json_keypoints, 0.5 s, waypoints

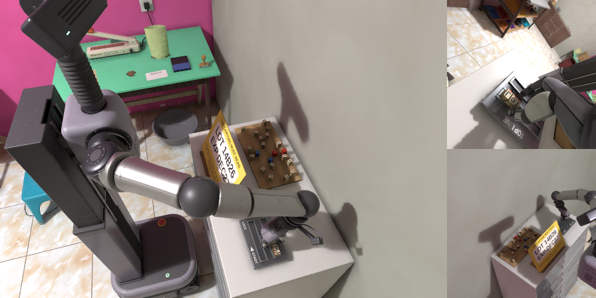R 474 -365 41, 14 0 -99, -99 -2 -14, 13, tips 13 21 105, 13 58 106, 5 36 58, -9 35 51. Base. Camera 264 -672 899, 14 63 -76, 97 -23 -2
{"arm": {"points": [457.5, -365.3, 160.0, 490.9, -364.9, 43.5, 457.9, -365.4, 38.8], "thumb": [13.1, 21.1, 104.6], "index": [13.1, 57.8, 105.9], "middle": [5.4, 36.2, 57.8], "ring": [-8.5, 35.3, 51.2]}, "base": [0.0, 0.0, 0.000]}

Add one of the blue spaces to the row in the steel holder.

{"arm": {"points": [460.1, -353.0, 179.7, 493.2, -351.3, 63.2, 460.2, -353.4, 58.6], "thumb": [13.1, 21.4, 104.6], "index": [13.1, 57.0, 105.9], "middle": [5.5, 36.2, 61.5], "ring": [-8.5, 33.6, 55.3]}, "base": [-0.2, 0.0, 0.000]}
